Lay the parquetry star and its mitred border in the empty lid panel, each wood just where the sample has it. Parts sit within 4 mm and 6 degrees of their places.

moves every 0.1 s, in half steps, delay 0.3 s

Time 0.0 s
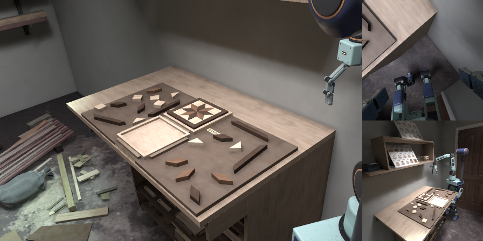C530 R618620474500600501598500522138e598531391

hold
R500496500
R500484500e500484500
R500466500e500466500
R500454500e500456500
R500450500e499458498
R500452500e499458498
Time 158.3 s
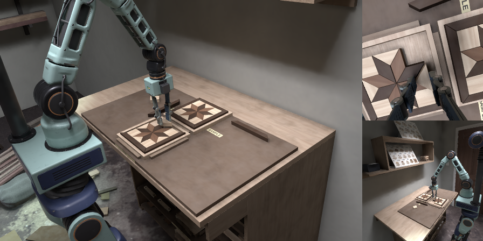C530 R468661543500600501580499560030e435520503

R503508501
R503510501
R500508500
R497510499
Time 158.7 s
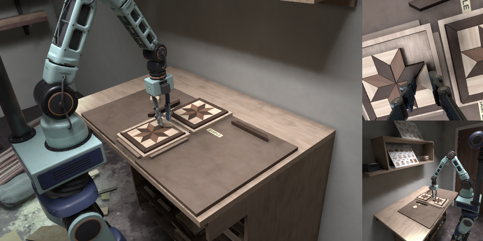C530 R469661543500600500580500560030e435520503

R496510497
R497510499
R497508499
hold
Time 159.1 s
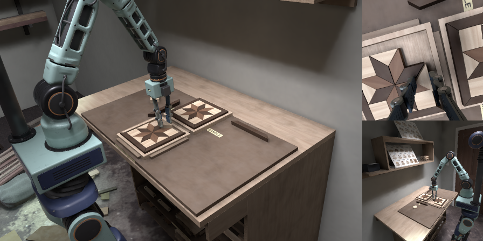C530 R468663543500600500580500560030e436521504

R499502498
hold
R499500498500500500510
R500500500500500500506
hold
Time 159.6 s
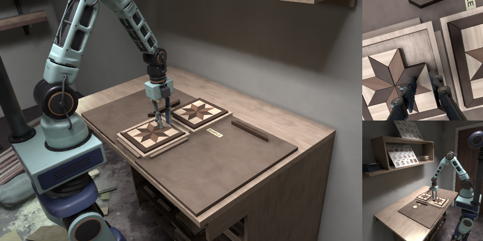C530 R468665543500600501580500560030e437522505

hold
hold
hold
R500494500
R498486505
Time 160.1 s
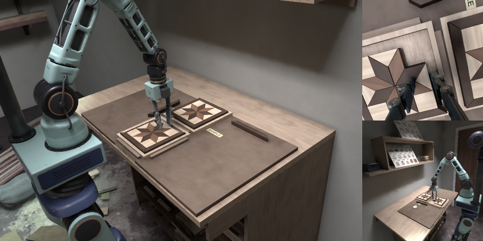C530 R468665543500600501580500560036e437522505

R495482524499506498500
R490482547499512498519
R484488582500518500500
R478496609500524500500
R474500625500528500500
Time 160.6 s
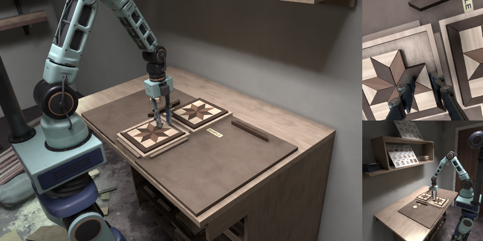C530 R468662545501600500581499559036e435521505

R474500625500528500500
R474500625500528500500
R473500628502528499500e478546575
R472502630502530499500
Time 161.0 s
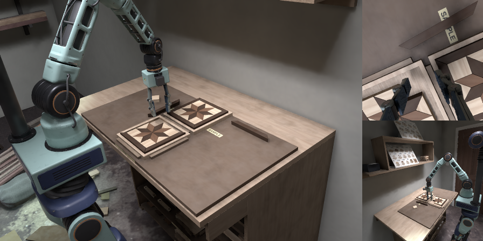C530 R463661567500600500590500544055e433526517

R474506625502528499500
R477508618502526499500
R480510603502524499500
R484508573503516498500
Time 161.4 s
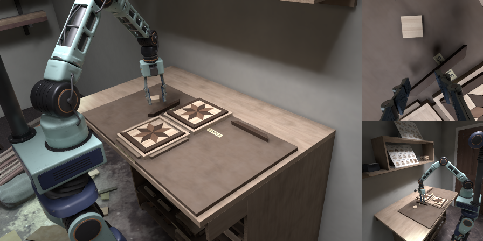C530 R457661594500600499597500524055e429536533

R492506539503508498500
hold
hold
R502500499
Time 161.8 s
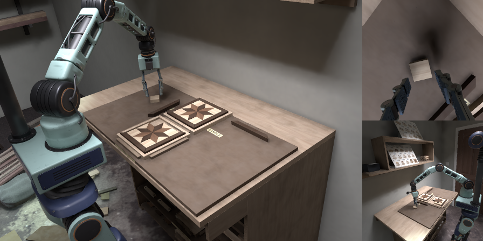C530 R452663616500600499600500507055e426549546

hold
R500502500
R500508500
R501516502
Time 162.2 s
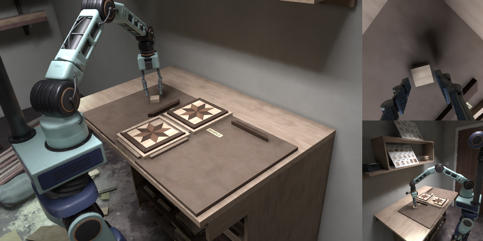C530 R452663618501600500600499505055e425550546

R501522502
R500522500
R500514500
R500508500
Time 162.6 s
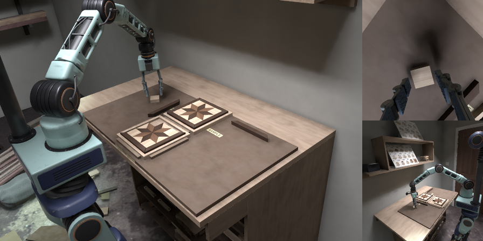C530 R452665618501600500600499506055e426551547

hold
R500502500500500500481
hold
hold
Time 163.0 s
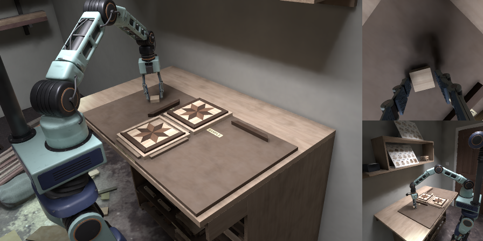C530 R452668618501600500600499506055e426553548

hold
hold
hold
R500498500
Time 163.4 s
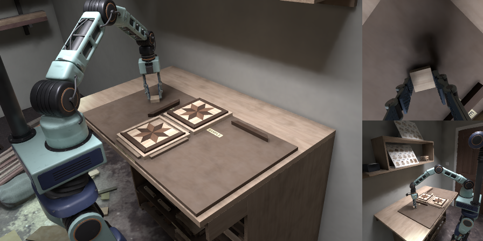C530 R452668618501600500600499506044e426553548

R500486500
R501472497
R500464488500498500500
R501462474498494501500
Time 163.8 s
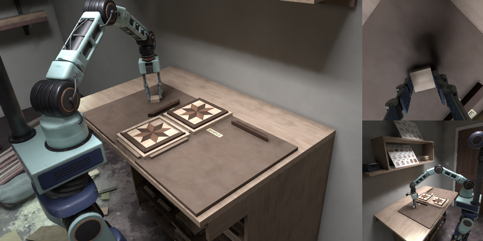C530 R452668618501600500600499506043e426553548

R505472444498486501500
R511484413500478500500
R513494392500472500500
R511496386499470503500
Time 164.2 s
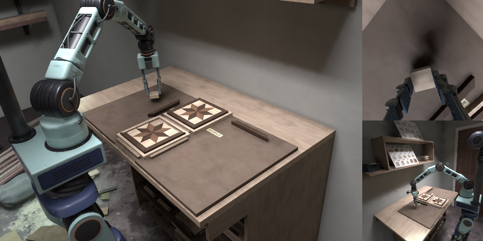C530 R453660614501600500600499509043e426547544

R510500387497470502500
R510500384497470502500
R509500382498470501500
R511502386498470501500
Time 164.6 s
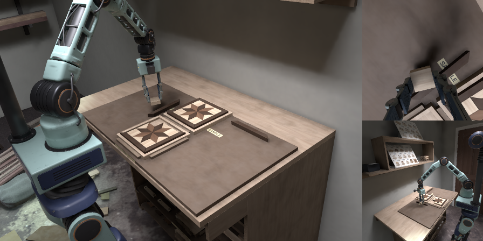C530 R455659591501600501596499530043e428534531

R510504391498472501500
R509506406498476501500
R507504434498482501500
R504504466498490501500
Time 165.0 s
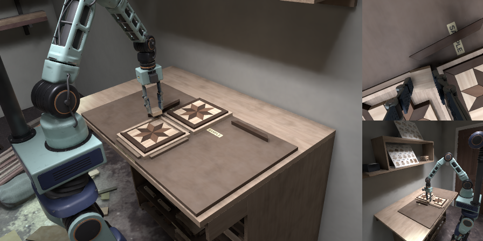C530 R457660566501600501586499551043e430524517

R500502488
hold
R500500500
hold
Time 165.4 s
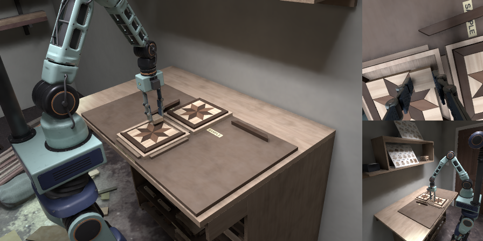C530 R459660553500600500580500560043e431521509

hold
R500504500
R500508500
R501508502
R501508502
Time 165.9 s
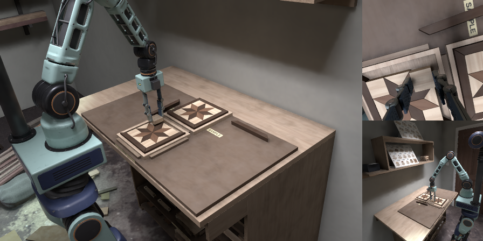C530 R459661553500600500580500560043e431521509

R499510498
R498510497
R498510497
R499508498
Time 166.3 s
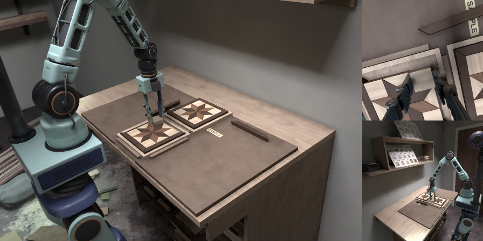C530 R459663554500600500580500560043e432522510

R501506497
hold
hold
R500500500502500499510
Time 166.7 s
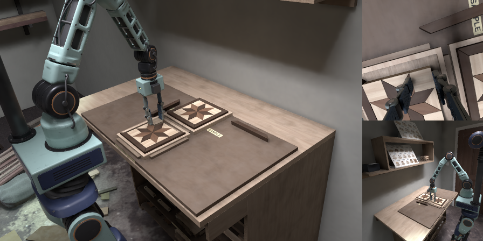C530 R458665553500600500580500560043e433522511

R500500500502500499506
hold
hold
hold
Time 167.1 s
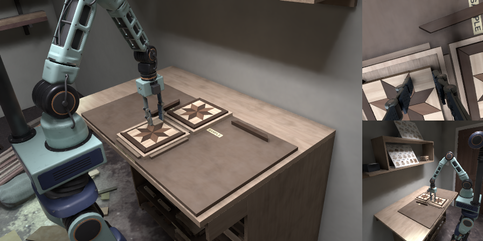C530 R458665553500600501580499560048e433522511

hold
R500494500
R504486500
R520482495
R542484490500500500480
R575490483
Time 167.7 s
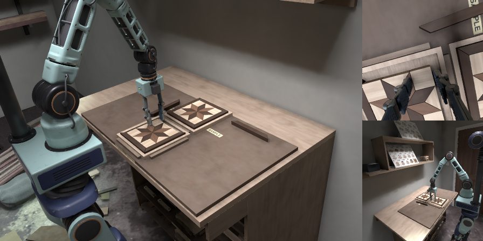C530 R458664553500600501580499560049e432522510

R601494475e541516491
R614498470498500501500
R617500471
R617502471
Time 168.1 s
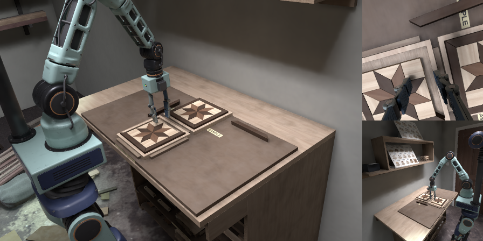C530 R465661551501600501580499560049e435522507

R619500470
R617500471
R617500471
R617502471
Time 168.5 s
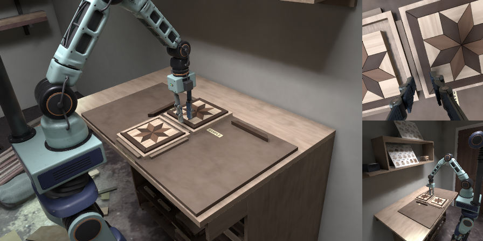C530 R493661544499600500580500560029e447528504

R617502471
R619502470
R617504471
R609508473
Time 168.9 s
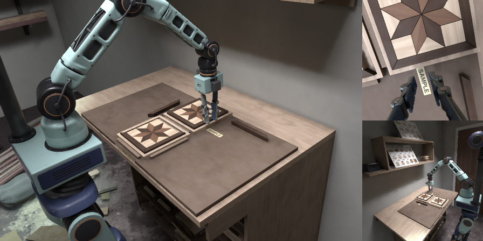C530 R519661538499600500580500560029e460538501

R596510476
R565510484
R536506494
R513502499
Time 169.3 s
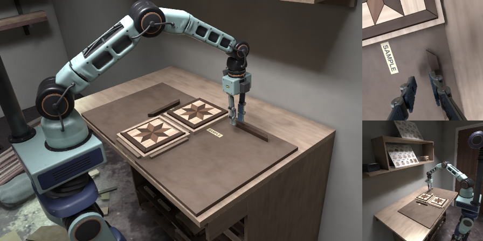C530 R544662531499600500580501560029e473554499

R504500500
hold
hold
R501508502
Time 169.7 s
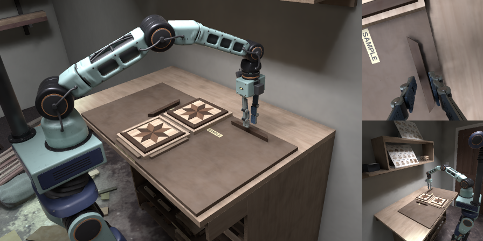C530 R553663529500600500580500560029e477563498

R501516502
R500520500
R500520500
R500514500
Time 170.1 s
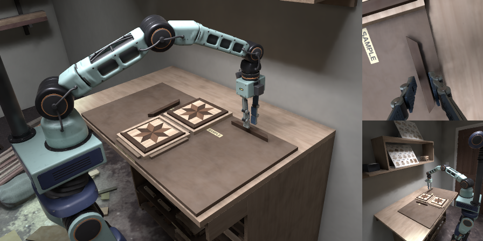C530 R553664529500600500580500560029e477563498

R502508499
R500504500
R500502500500498500481
hold
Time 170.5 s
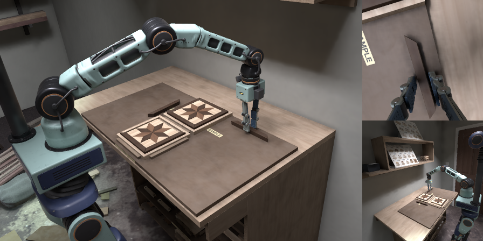C530 R554668529500600500580500560029e478565498

R500500500500500500500
hold
hold
hold
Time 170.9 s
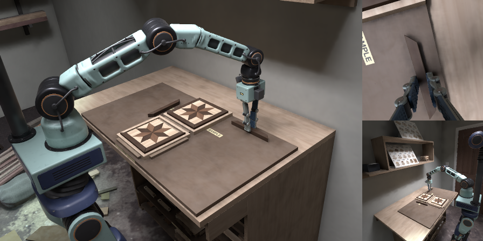C530 R554668529500600500580500560019e478565498

R500498500
R500486500
R498472501
R488462502500504500500
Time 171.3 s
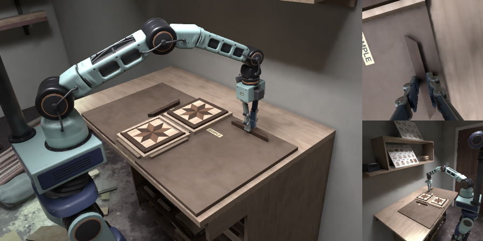C530 R554668529500600500580500560018e478565498

R473462506500512500500
R441472513500526500500
R408484520500538500500
R385492524498546501500
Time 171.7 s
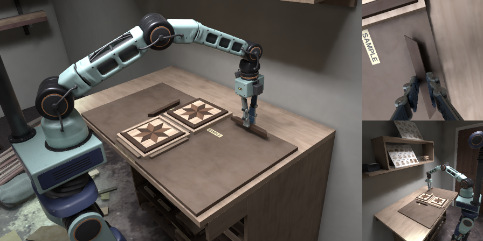C530 R552662529501600500581499558018e477561498

R378496523499550503500
R374500525499550503500
R374500525499550503500
R372500526499552503500
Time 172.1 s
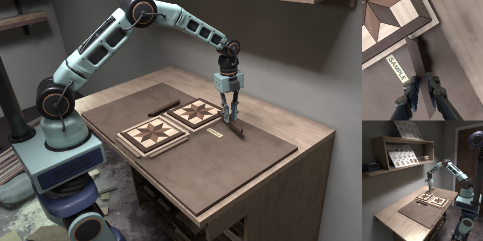C530 R531659534501600500595499532018e466545500

R372500526498552501500
R374500525498552501500e422460528
R374500525500552500500e422464525
R375498527501550502500e426468519
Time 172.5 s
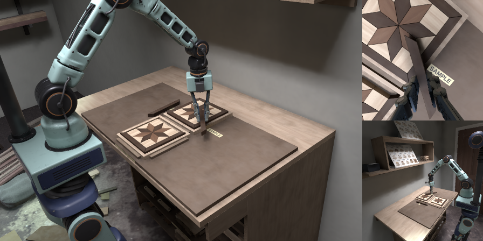C530 R504659539501600500600499494018e451531505

R375498527499550503500e428472515
R375502527499552503500
R374504525500552500500
R385504524500548500500
